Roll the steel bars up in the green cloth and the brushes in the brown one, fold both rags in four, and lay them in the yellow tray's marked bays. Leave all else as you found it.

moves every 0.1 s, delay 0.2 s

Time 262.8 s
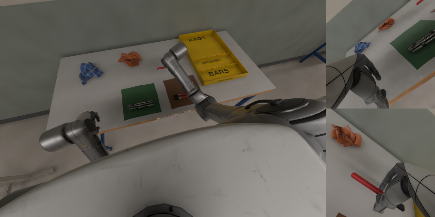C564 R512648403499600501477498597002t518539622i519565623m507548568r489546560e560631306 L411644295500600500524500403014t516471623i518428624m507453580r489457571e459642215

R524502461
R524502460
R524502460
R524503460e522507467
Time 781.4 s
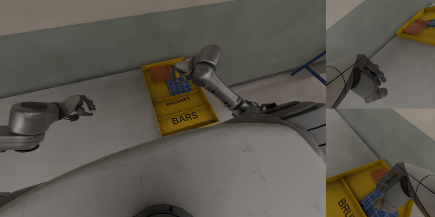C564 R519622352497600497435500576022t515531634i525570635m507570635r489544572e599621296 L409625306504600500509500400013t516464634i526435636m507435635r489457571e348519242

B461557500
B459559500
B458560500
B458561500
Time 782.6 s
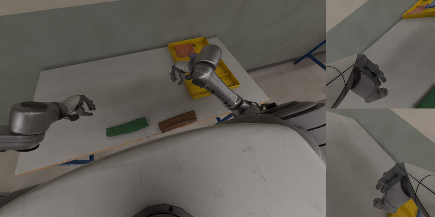C564 R520622352497600498435500576022t515531634i525570635m507570635r489544572e599621297 L409625306504600501509500400013t516464634i526435636m507435635r489457571e349519243

B474538500
B477533500
B481527500
B486520500
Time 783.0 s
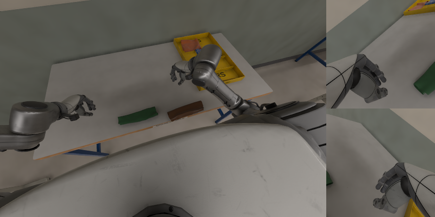C564 R520622352497600498435500576022t515531634i525570635m507570635r489544572e600621298 L409625307504600500509500400013t516464634i526435636m507435635r489457571e350519244

B491514500
B495508500
hold
hold
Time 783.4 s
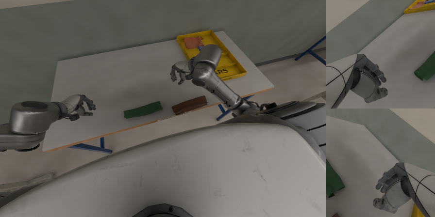C564 R520622353497600498435500576022t515531634i525570635m507570635r489544572e601621300 L409625307504600501509500400013t516464634i526435636m507435635r489457571e351519246

hold
hold
R500499498
hold
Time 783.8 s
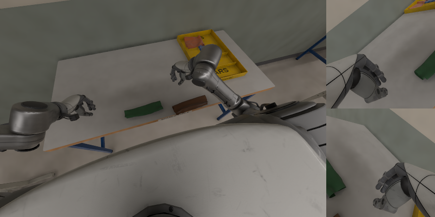C564 R519622352497600498435500576022t515531634i525570635m507570635r489544572e601621299 L409625306504600500509500400013t516464634i526435636m507435635r489457571e350519245

hold
hold
Lt500501500i500498500m500501500
Lt498511502i499486503m499508494
Lt496524503i497472503m499519474
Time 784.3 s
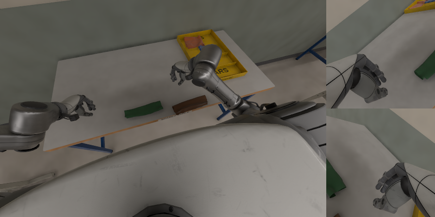C564 R519622352497600498435500576022t515531634i525570635m507570635r489544572e601621299 L409625306504600500509500400013t516464634i526435636m507435635r489457571e350519245

Lt494537500i495463500m500519456
Lt495532498i493468496m501508457
Lt496524496i494480495m501500474
Lm500499490
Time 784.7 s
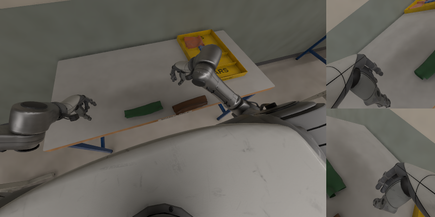C564 R519622352497600498435500576022t515531634i525570635m507570635r489544572e601621299 L409625306504600500509500400056t510498636i521397637m506455593r489457571e350519245

Li498497499m500499495
hold
Lm500499498
Rt500498500i500503501m500499499
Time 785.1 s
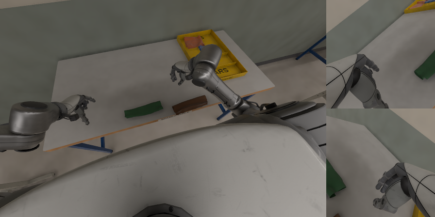C564 R519622352497600498435500576022t515531634i525570635m507570635r489544572e601621299 L409625306504600500509500400073t509510633i517388634m506453581r489457571e350519245

Rt498489502i499514503m499489491
Rt496474502i497529502m498478472
Rt495466500i494535499m499478455
Rt495469497i494528496m500489458
Ri494515496m501498478
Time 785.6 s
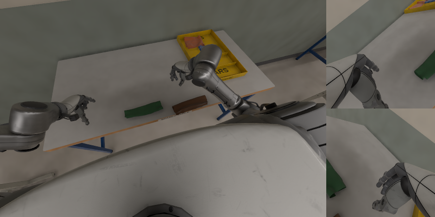C564 R519622352497600498435500576041t512515637i524591639m506552616r489544572e601621299 L409625306504600500509500400073t509510633i516388634m506453580r489457571e350519245

Rm501500493
Rm501501496
hold
Rt500502501i499500500m500501497 Lt501497501i500504501
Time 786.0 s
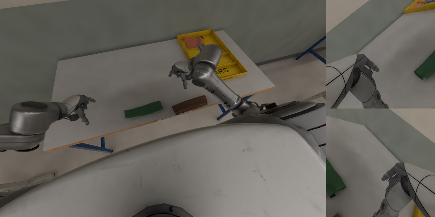C564 R519622352497600498435500576071t509490633i517610635m506546584r489544572e601621299 L409625306504600500509500400073t509510633i516388634m506453580r489457571e350519245

R498501497500501500500t501507501i499496501e489509496 L504501500500499500500t501494501i500508501
R494504495500503500500t502511501i500493501e473521490 L508503502t502491501i500511501e504501518
R488509491500507500500t502512500i500490500e468524486 L515507505500497500500t502490500i500511500e508503532
R483513487499509500500t501507500i500491500e471520487 L521510508500496499500t502491500i500505500e511508542
